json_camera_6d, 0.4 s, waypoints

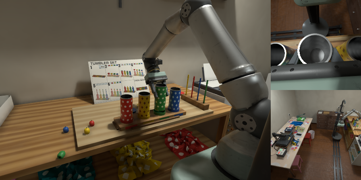R 134 24 771, 26 92 -30, -91 13 -40, 57. Base. Camera 419, 1 -95 -33
{"arm": {"position": [0.134, 0.024, 0.771], "rotation": [0.326, -0.376, -0.867, -0.908, 0.129, -0.398], "gripper": 0.057}, "base": [0.000, 0.000, 0.000]}

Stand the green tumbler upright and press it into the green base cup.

{"arm": {"position": [0.134, 0.038, 0.776], "rotation": [0.327, -0.375, -0.867, -0.906, 0.138, -0.401], "gripper": 0.047}, "base": [0.000, 0.000, 0.000]}
